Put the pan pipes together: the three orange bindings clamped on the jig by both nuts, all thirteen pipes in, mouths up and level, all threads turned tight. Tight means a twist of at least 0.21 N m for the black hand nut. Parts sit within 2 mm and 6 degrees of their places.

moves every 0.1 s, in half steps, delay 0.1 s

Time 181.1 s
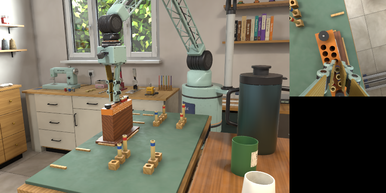C512 R457563546500600501426500568014e521410618

hold
hold
hold
R500488500
R500470500
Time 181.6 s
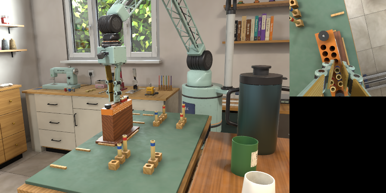C512 R457564546500600501426500568021e520410618

R513450506500496500500
R532440516500492500500
R560450527500484500508
R585474540500478500500
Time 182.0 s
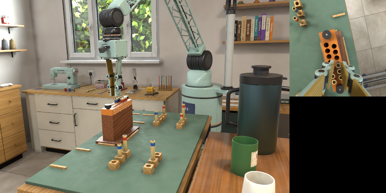C512 R459555548500600500425500566021e525405622

R601502545500476500500
R606518547501476498500
R606524547502474496500
R603528548504474497500
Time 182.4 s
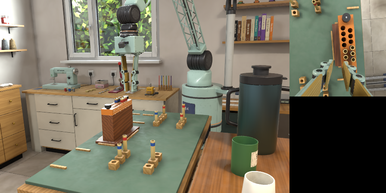C512 R479553556499600499415499553029e538395629

R603528548504476497500
R602528546502476496500
R601530547502474496500
R603528548502474496500
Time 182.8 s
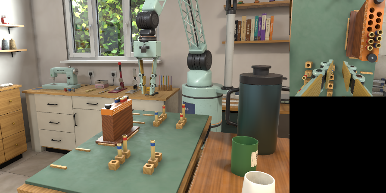C512 R500559566498600499407499537029e548390634

R603530548502474496500
R602530546503476495500
R603528548503476495500
R602528546502476496500
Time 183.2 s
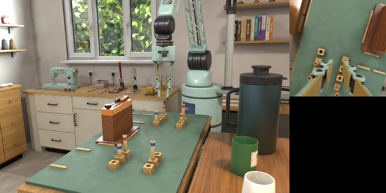C512 R521566576498600499402498519029e557386637

R598528546502476496500
R587530540503478495500
R567528531501484494500
R542524518501490494500
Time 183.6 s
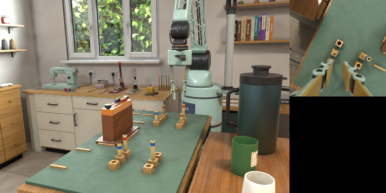C512 R541572585498600500400498502029e566384638

R519518507
R505510503502498496500
R500502500
hold
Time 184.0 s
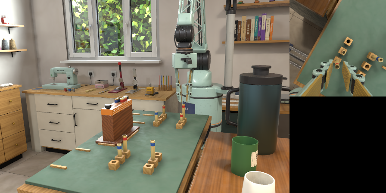C512 R547575587499600500400499497029e567385635

hold
hold
R500516500
R500532500
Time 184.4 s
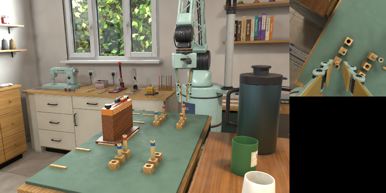C512 R547575587500600500400500497029e567385635

R500538500
R502528501
R502514501
hold
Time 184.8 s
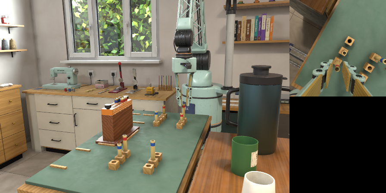C512 R547582587500600500400500497029e564388629

R500500500
R500500500498500499478
hold
R499498502500500500500
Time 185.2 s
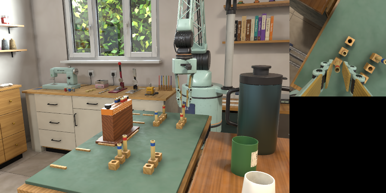C512 R547582587500600500400500497029e564388628

R500500500
R500500500
hold
R500498500
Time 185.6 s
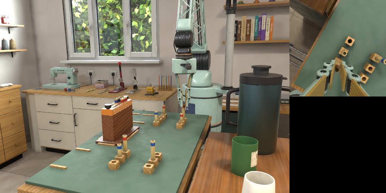C512 R547582587500600500400500497014e564388628

R500484500
R498464499
R493438496
R481422489
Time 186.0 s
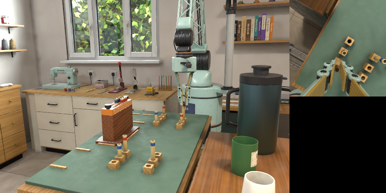C512 R547579587500600500400500497014e565386632

R456422476
R434434463
R416448452
R409456449
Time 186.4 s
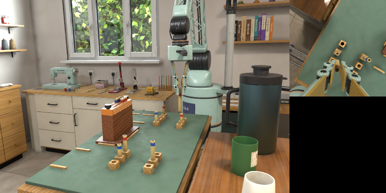C512 R539564583501600499400501497014e567381644

R407460448
R407460448
R408460451
R407462450
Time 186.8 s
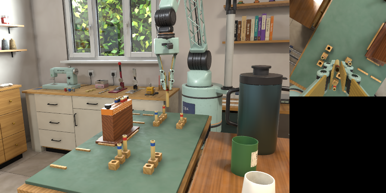C512 R521554573502600500400502497014e560383642

R407462448
R407460448
R407462448
R407462448
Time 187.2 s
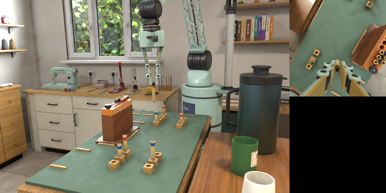C512 R503546562502600500400502497014e552387638

R407462448
R407460448
R407462450
R407466448
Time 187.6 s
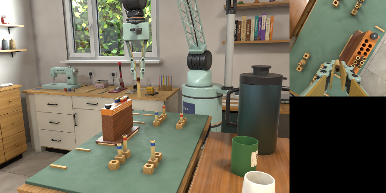C512 R484537552502600501400502497014e543392633

R414480453
R428496460
R452512474
R476520486
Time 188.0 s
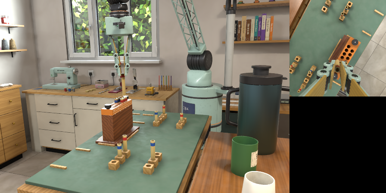C512 R467532543502600501400502497014e533399626

R491516496
R498508499
hold
hold
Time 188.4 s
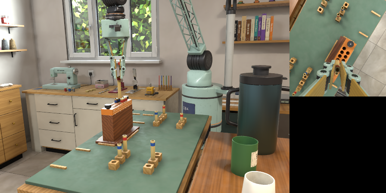C512 R464535541500600500400500497014e532401624

R498516499
R497530501
R497544501
R499548502
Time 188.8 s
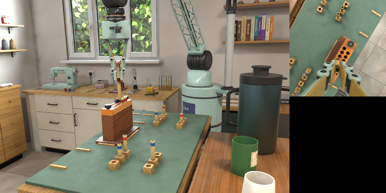C512 R464538541500600500400500497014e531402623

R500562500
R500578500
R500584500
R500574500
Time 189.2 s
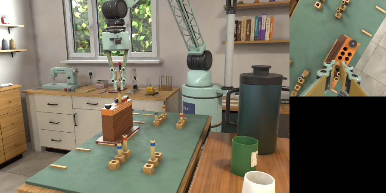C512 R464551541501600500400501497014e527406619

R500556500
R500534500
R502514501
R500506500
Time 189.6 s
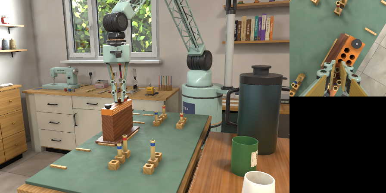C512 R464563541500600500400500497014e524410615

hold
hold
R500502500500500500510
R500502500499500502507
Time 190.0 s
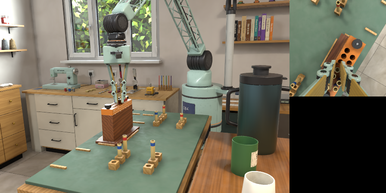C512 R464563541500600500400500497014e524410615

hold
hold
R500490500
R500476500
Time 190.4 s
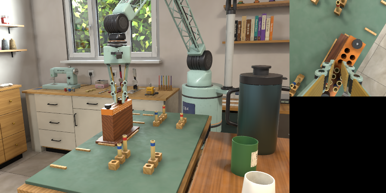C512 R464564541500600500400500497021e525410615

R505468489500504500500
R513474469500510500500
R525492439501516498508
R537510416501522498500
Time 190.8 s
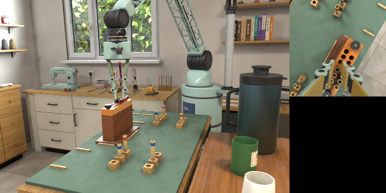C512 R465558539499600499400499500021e526408616

R545522399500526500500
R547526396500528500500
R547524396497530501500
R545526395497530501500
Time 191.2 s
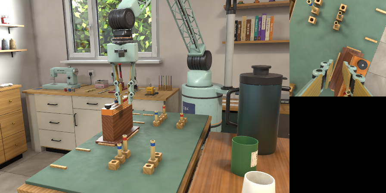C512 R473561520500600501402500518029e529416603

R547526396497528501500
R545526395496528498500
R545526395496528500500
R545526395496528500500
